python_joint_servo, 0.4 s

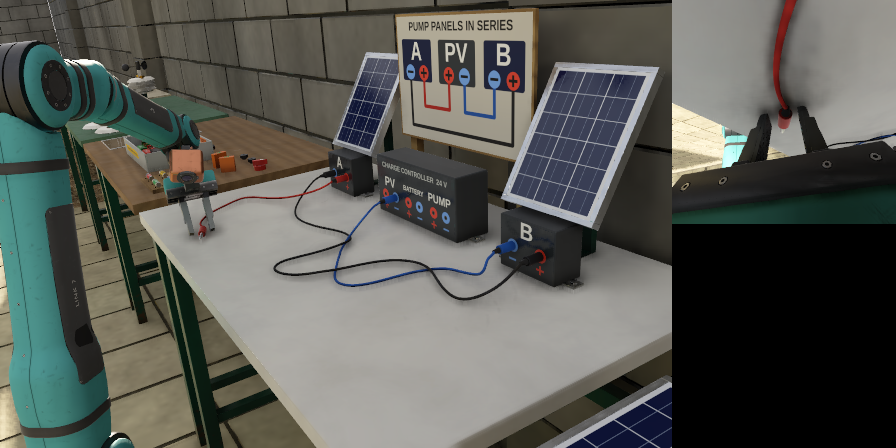R joints -55 6 108 -16 97 154, 406 387 16, -7 -57 -82, 99 -12 0, 35. Camera 116 -856 459, 42 84 -35, 87 -48 -10
arm.servo_j([-0.959, 0.105, 1.892, -0.279, 1.692, 2.693])
arm.gripper.move(0.035)

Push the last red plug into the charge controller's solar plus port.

arm.servo_j([-0.961, 0.104, 1.893, -0.283, 1.691, 2.686])
arm.gripper.move(0.000)
